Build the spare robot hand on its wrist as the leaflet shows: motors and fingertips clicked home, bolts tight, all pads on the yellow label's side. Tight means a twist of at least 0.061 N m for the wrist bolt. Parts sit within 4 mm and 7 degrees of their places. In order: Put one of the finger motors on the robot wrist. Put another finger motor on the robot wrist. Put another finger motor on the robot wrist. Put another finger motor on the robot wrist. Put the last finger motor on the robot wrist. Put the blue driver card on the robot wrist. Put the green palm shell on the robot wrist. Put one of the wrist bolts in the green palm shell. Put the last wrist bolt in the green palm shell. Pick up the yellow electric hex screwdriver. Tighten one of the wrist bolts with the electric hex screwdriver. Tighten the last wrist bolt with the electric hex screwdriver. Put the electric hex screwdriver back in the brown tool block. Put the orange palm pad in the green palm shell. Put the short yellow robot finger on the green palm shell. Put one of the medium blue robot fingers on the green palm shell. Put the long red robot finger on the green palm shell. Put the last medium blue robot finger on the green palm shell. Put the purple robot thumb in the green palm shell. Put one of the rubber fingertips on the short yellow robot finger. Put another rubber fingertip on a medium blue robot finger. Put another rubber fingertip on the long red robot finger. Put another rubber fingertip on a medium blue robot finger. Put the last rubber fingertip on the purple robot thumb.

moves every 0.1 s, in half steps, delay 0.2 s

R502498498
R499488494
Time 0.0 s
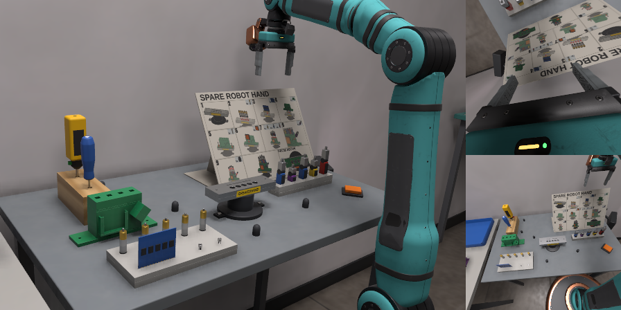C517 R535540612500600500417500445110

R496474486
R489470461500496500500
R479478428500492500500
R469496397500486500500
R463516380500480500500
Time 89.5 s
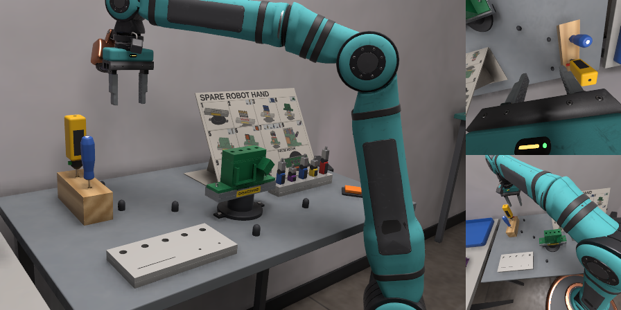C517 R434554521501600499421500439062

R381514483
R401526486
R434532490500502500500
R465530494
R488518498
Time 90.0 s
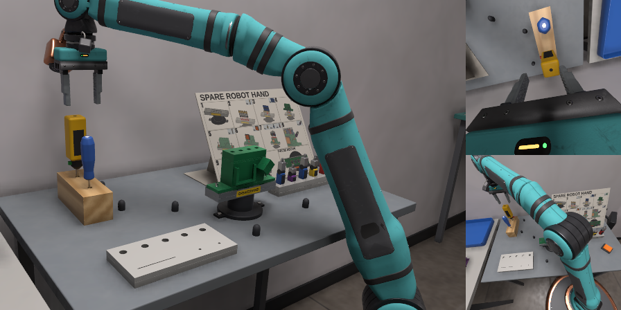C517 R410557518501600500421501439062

hold
hold
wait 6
R504496501
hold
hold
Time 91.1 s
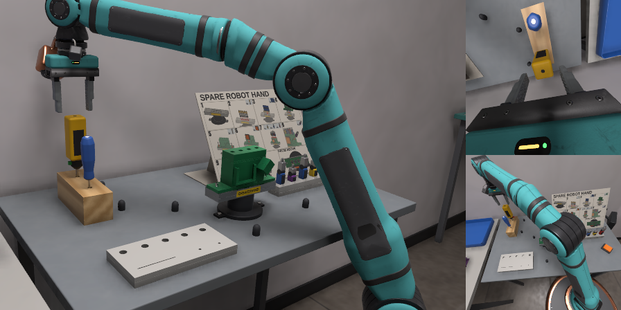C517 R408560517501600500420501439062

R504496499
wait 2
R504512499
R504528499
R504554499
R502572500
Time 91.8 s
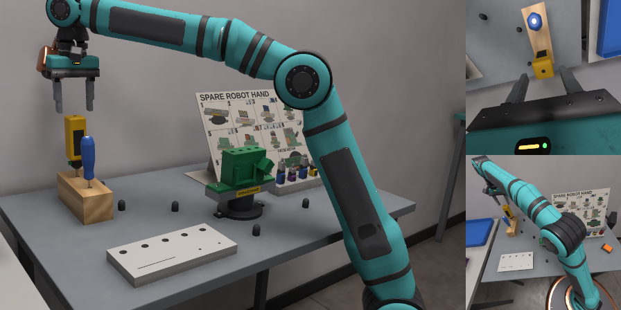C517 R409562518501600500420501439062

R502582500
R502578500
R504558499
R504538499
R504518499
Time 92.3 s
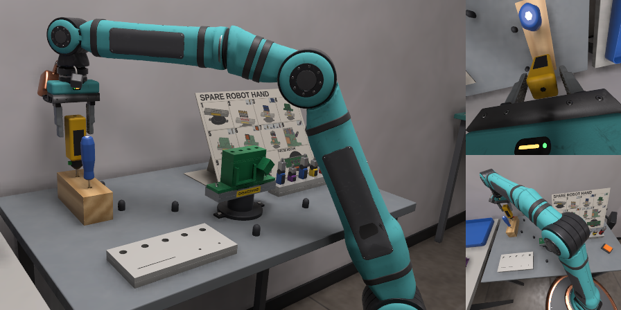C517 R408578518501600500420501439062

hold
hold
hold
R502496498500500500460
R502496498500500500460
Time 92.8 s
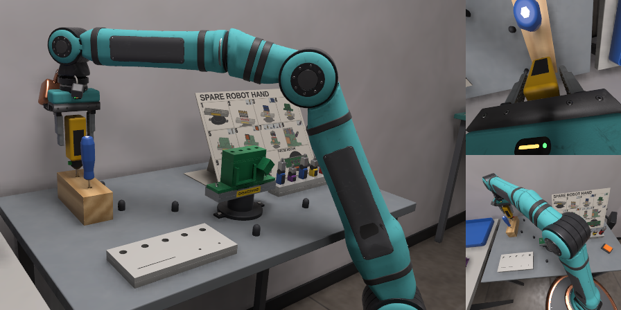C517 R409580518501600500420501439062

R502498500500500500460
R504498499500500502490
R504498499500500502490
R502498500500500500490
hold
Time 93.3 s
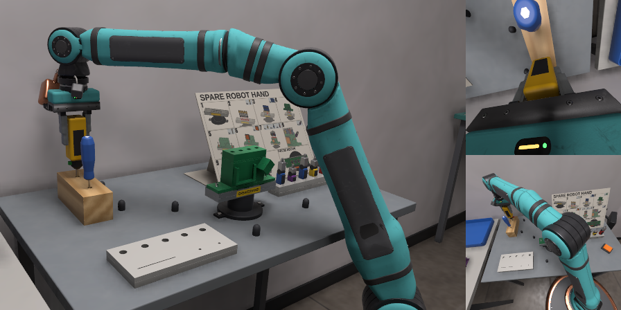C517 R409580517501600500420500439042

hold
hold
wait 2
R504478499
R504456499
R504416499
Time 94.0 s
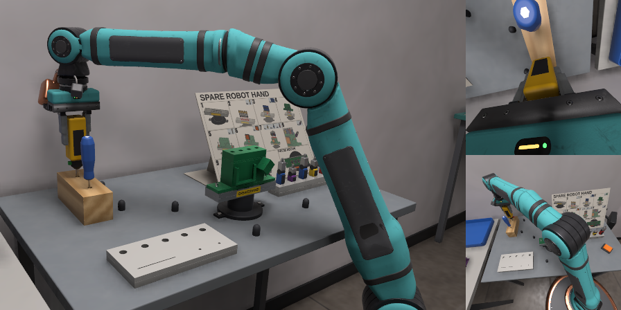C517 R408580518501600500420501439042

R504388499
R512380498
R526390497
R558410493
R591430488
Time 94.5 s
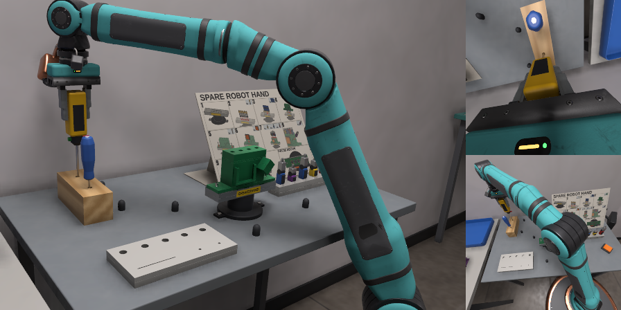C517 R410561517501600500420501439042

R617448485500500502500
R631464485
R635478485
R637486485
R637490485
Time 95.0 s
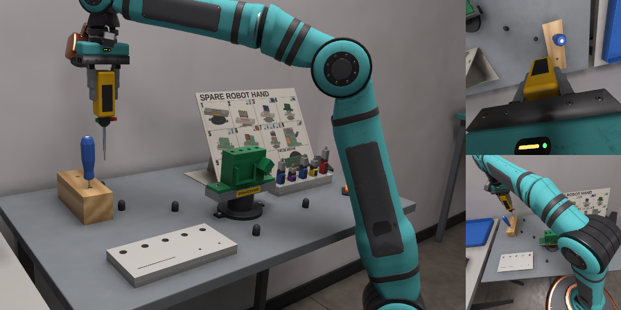C517 R432551515500600500420500439042

R637490485
R637492485
R637492485
R637492485
R637492485
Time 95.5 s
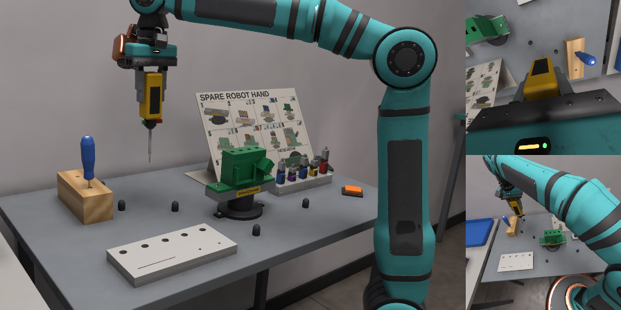C517 R461550512500600500420500439042

R637498485
R633506485
R621520487500500502500
R601530487
R569534491
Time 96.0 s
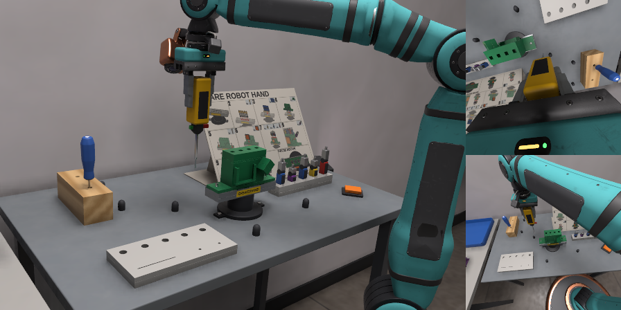C517 R488551509500600500420500439042

R538530495
R516518498
hold
R504498499
hold
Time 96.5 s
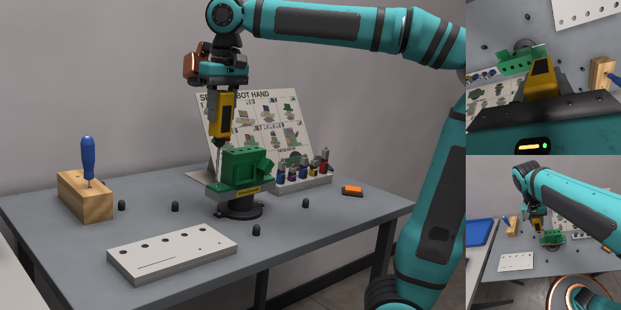C517 R497558508500600500420499439042

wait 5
R502498498
hold
hold
hold
R502496498
R502498498500500498500
R502500498
R502504498
